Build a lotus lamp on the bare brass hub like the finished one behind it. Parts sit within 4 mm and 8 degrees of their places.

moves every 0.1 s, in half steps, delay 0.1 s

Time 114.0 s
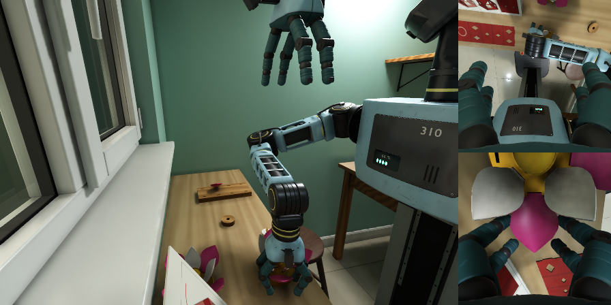C517 R530611346499600496600501495053t519465632i519534631m481530631r481470631e529549424 L529497348500600500471500596112t519566631i519434631m481434631r481566631e593471318

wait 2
Rt500501500i500498500
R502498500t500499500i500501500
Rt500498500i500503500m500502500r500498500
Rt500496500i500505500m500505500r500495500
Rt500492500i500508500m500511500r500489500
Rt500495500i500505500
hold
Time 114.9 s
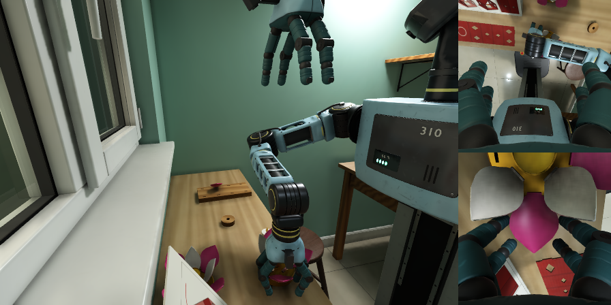C517 R530611346499600496600501495061t519461632i519538631m481535631r481465631e529549424 L529497348500600500471500596112t519566631i519434631m481434631r481566631e593471318

Ri500501500
R502498500
R502496500
R502476500
R502442500
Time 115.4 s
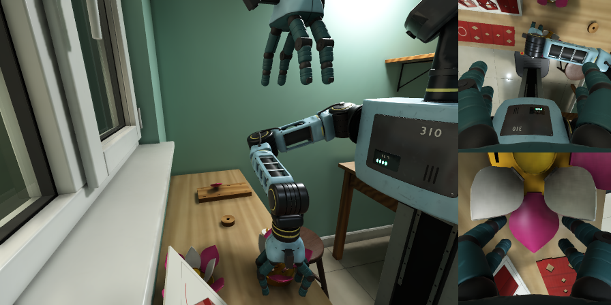C517 R530611346499600496600501495067t519458632i519541631m481541631r481459631e529549424 L529497348500600500471500596112t519566631i519434631m481434631r481566631e593471318

R498412509
R493400520500498502500
R483418549502496501500
R471450585506494499500
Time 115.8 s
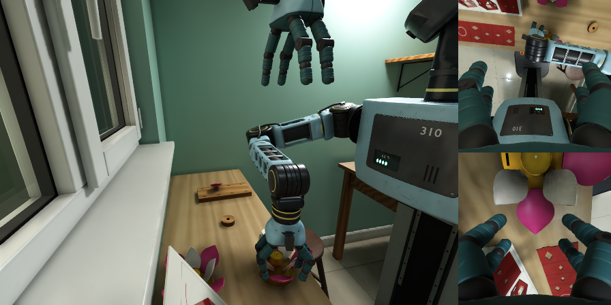C517 R529599347499600496600501495067t519458632i519541631m481541631r481459631e528543426 L529497347500600500471500596112t519566631i519434631m481434631r481566631e593471318

R460476615508494498500
R453492635510492498500
R449498644510492500500
R448500649510492500500
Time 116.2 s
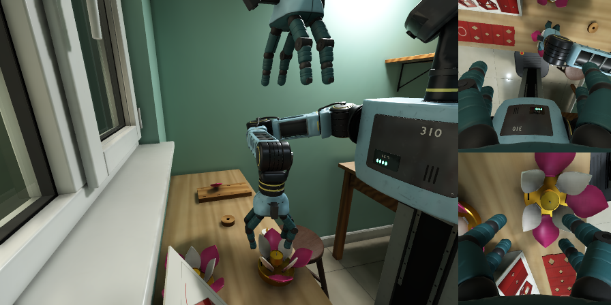C517 R522592368499600499600501500067t519458632i519541631m481541631r481459631e532539446 L529497348500600500471500596112t519566631i519434631m481434631r481566631e593471318

R448500649510492500500
R448500649510492500500
R448500649511490502500
R448500649511490502500
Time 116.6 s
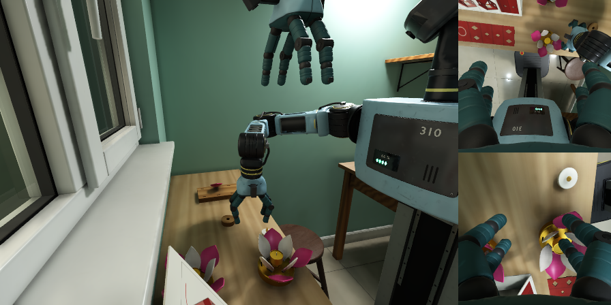C517 R514592390499600504600501504067t519458632i519541631m481541631r481459631e539537461 L529497348500600500471500596112t519566631i519434631m481434631r481566631e593471318

R448500649511492502500
R448500649511492502500
R448500649511492502500
R448498649509492502500
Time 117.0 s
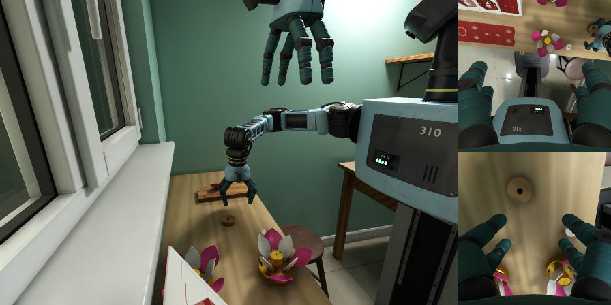C517 R504593420498600509599501511067t519458632i519541631m481541631r481459631e552533476 L529497348500600500471500596112t519566631i519434631m481434631r481566631e593471318

R448498651509492502500
R448498651511492502500
R448500651511490502500
R448500649511490502500
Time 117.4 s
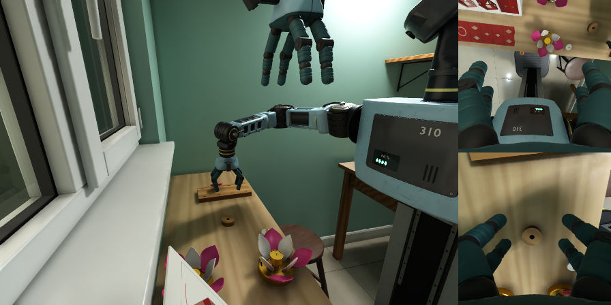C517 R495593446498599514599500515067t519458632i519541631m481541631r481459631e560532481 L529497348500600500471500596112t519566631i519434631m481434631r481566631e593471318

R451512644511492502500
R455532635509492504500
R465546609509494504500
R477546574
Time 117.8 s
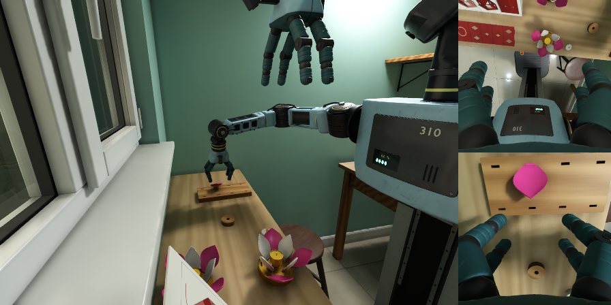C517 R486596470497598518598500520067t519458632i519541631m481541631r481459631e561532482 L529497348500600500471500596112t519566631i519434631m481434631r481566631e593470317

R489536540
R496518517502498501500
hold
R502500501
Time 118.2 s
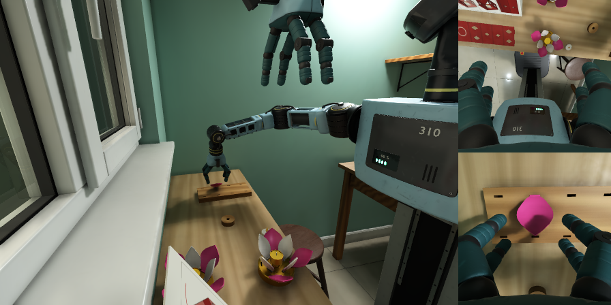C517 R484602477496598520598500522067t519458632i519541631m481541631r481459631e560533481 L528497348500600500471500596112t519566631i519434631m481434631r481566631e593470317

hold
hold
R502510500e496496499
R504522499
R504536499
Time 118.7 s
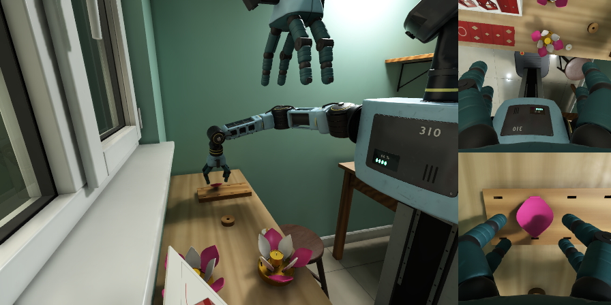C517 R484603477495598520597500522067t519458632i519541631m481541631r481459631e560533481 L529497348500600500471500596112t519566631i519434631m481434631r481566631e593470317

R504544499
R503542497
R501532498
hold
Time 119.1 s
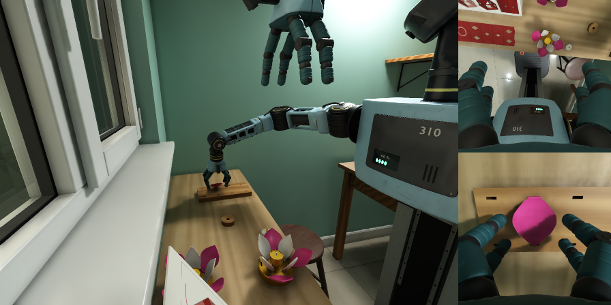C517 R484609477495598520598500522067t519458632i519541631m481541631r481459631e559534480 L529497348500600500471500596112t519566631i519434631m481434631r481566631e593470317

hold
hold
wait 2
Rt500505500i500494500m500494500r500506500
Rt500511500i500488500m500488500r500512500
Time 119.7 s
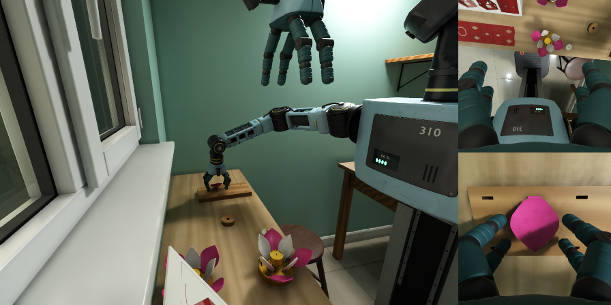C517 R484612477495598520598500522067t519458632i519541631m481541631r481459631e558534480 L529497348500600500471500596112t519566631i519434631m481434631r481566631e593470317

Rt500511500i500488500m500488500r500512500
Rt500501500i500497500m500497500r500502500
Rt500499499i500498500m500501500r500499500
hold
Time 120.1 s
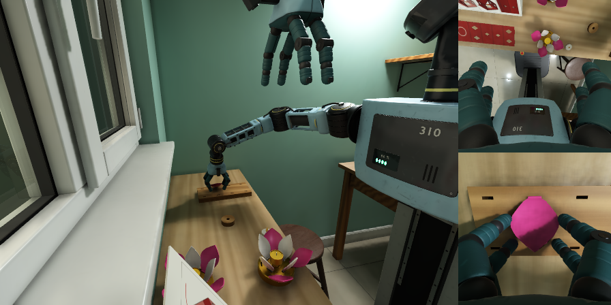C517 R484612477495598520598500522055t519465632i519536631m481531631r481469631e558534480 L529497348500600500471500596112t519566631i519434631m481434631r481566631e593470317

Rt500504499i500494499m500498499r500503499
Rm500497500
hold
hold
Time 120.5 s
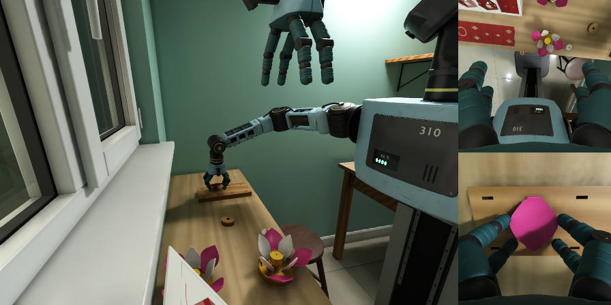C517 R484612477495598520598500522054t519464631i519534631m481531631r481470630e558534480 L529497348500600500471500596112t519566631i519434631m481434631r481566631e593470317

Ri500496500
R504488499
R502470500
R503440495502502500500
R503408489502506500500
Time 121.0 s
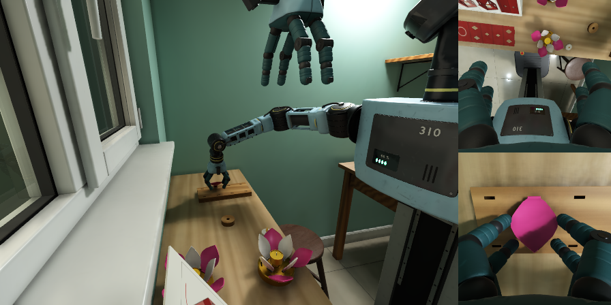C517 R484607477495598520598500522053t519465631i519534631m481530631r481470630e559533481 L529497348500600500471500596112t519566631i519434631m481434631r481566631e593470317

R509404463500518500500
R518428430500534500500
R525462393500552500500
R531484365500564500500
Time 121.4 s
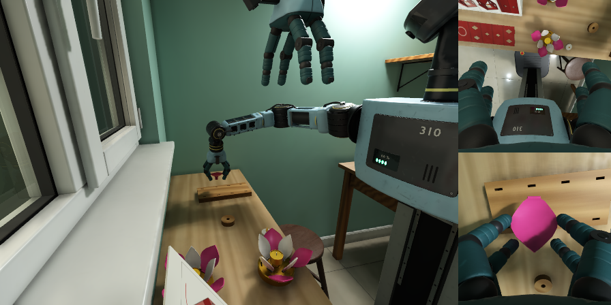C517 R486595467498598521600501505053t519465631i519534631m481530631r481470630e559532481 L529497348500600500471500596112t519566631i519434631m481434631r481566631e593470317

R533494348500574500500
R535498341500578498500e441510453
R537500339498578499500e440510447
R537500339498578500500e438512439
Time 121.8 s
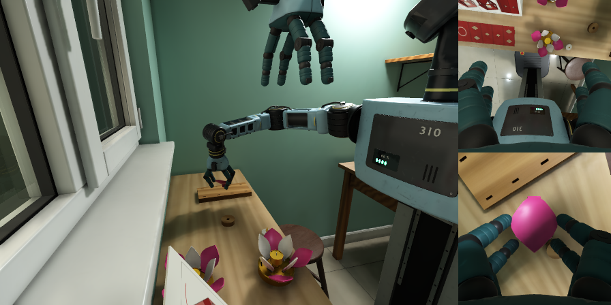C517 R491594441507598519592501461052t519465631i519534631m481530631r481470630e550533474 L529497348500600500471500596112t519566631i519434631m481434631r481566631e593470317

R539500338498578500500e438514433
R539498338498578500500
R539498338498578499500
R539498338498578499500
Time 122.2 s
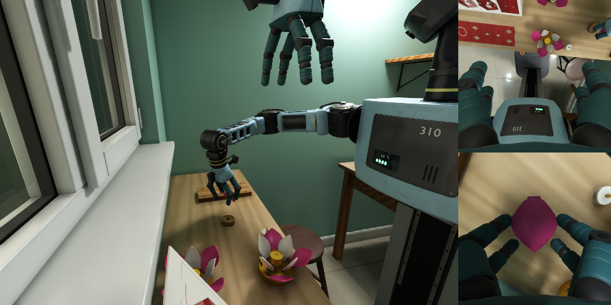C517 R497594413514598514565501424052t519465631i519534631m481530631r481470630e540536462 L529497348500600500471500596112t519566631i519434631m481434631r481566631e593471318

R539502338498580499500
R539506338498580500500
R538526344498576500500
R536554353498572500500
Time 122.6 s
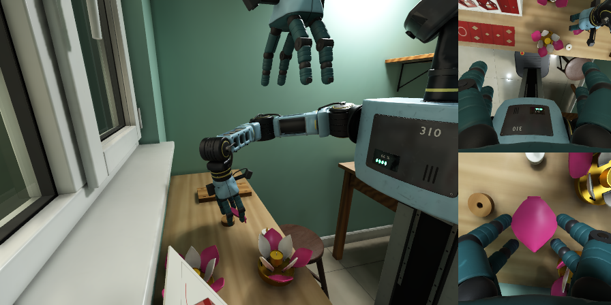C517 R502595386519598506524501403052t519465631i519534631m481530631r481470630e532540448 L529497348500600500471500596112t519566631i519434631m481434631r481566631e593471318

R530570379498558500500
R523564416498540500500
R515544453498524500500
R509524477
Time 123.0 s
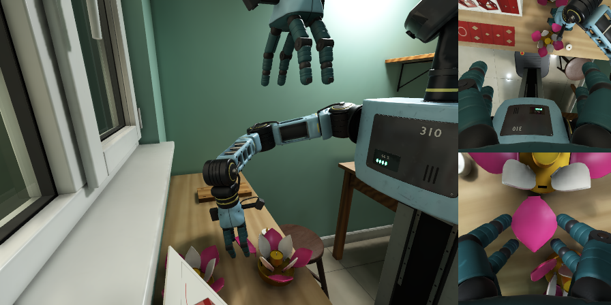C517 R506605370520598501498501400052t519465631i519534631m481530631r481470630e530544438 L529497348500600500471500596112t519566631i519434631m481434631r481566631e593471318

hold
hold
hold
hold
R512500499499500502500
